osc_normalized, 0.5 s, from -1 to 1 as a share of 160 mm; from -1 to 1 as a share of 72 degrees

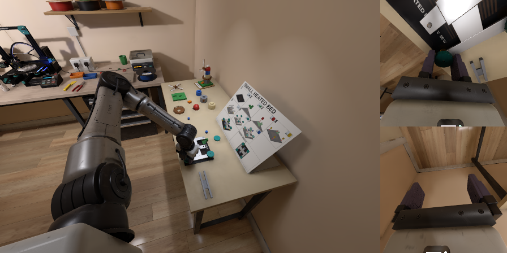R 351 -120 937, 0 0 -100, -1 100 0, 94. L 289 466 841, 0 0 -100, 67 -74 0, 37. Base. Head 73 45. Camera 184 78 1462, 21 68 -70, 96 -29 0

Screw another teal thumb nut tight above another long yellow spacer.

[0.000, 0.000, 0.000, 0.000, 0.000, 0.000, -1.00, -0.003, -0.004, -0.002, -0.002, 0.000, -0.169, 1.00, 0.000, 0.000, 0.000, 0.000, 0.000]
